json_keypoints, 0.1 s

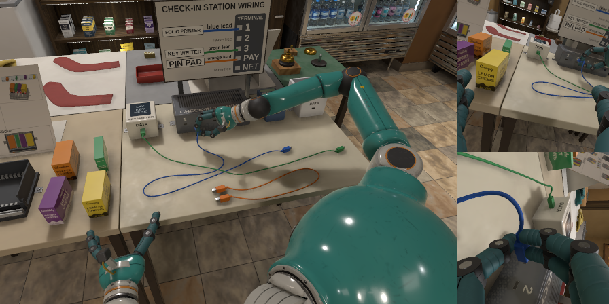R 672 -67 94, 69 56 -45, 39 24 89, 4, tips 0 -25 150, 12 -6 137, -12 -2 141. L 433 331 139, 87 -48 -11, -45 -87 21, 126, tips 0 75 145, 12 -74 147, -12 -74 147. Base. Camera 7 422 721, 53 -52 -67, -68 -73 3
{"right": {"points": [588.2, -134.5, 148.4, 666.8, -70.4, 83.2, 676.2, -64.5, 104.7], "thumb": [0.0, -25.0, 149.8], "index": [11.5, -5.8, 136.9], "middle": [-11.5, -1.8, 141.0]}, "left": {"points": [328.7, 388.2, 151.8, 400.0, 267.2, 154.0, 466.2, 393.8, 123.4], "thumb": [0.0, 75.1, 145.4], "index": [11.5, -74.1, 146.5], "middle": [-11.5, -74.1, 146.5]}, "base": [0.0, 0.0, 0.000]}

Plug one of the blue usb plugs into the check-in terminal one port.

{"right": {"points": [605.1, -122.7, 118.2, 686.1, -48.0, 69.6, 691.1, -43.5, 89.0], "thumb": [0.0, -9.2, 145.0], "index": [11.5, -16.9, 128.4], "middle": [-11.5, -14.8, 132.8]}, "left": {"points": [328.9, 388.3, 151.7, 400.2, 267.2, 153.8, 466.4, 393.8, 123.3]}, "base": [0.2, 0.2, 0.000]}
